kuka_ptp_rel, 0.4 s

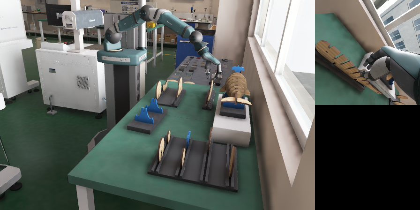R joints -67 55 58 27 -20, 350 703 141, 22 -1 -98, 12 99 2, 17, tips 15 31 124, 21 63 125, 4 63 125. Torso joints 649. Base. Camera 1728 701 541, -90 -20 -40, -23 97 3

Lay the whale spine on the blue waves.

PTP_REL {A1 -0.62, A2 1.09, A3 -1.97, A4 1.47, A5 -2.93}
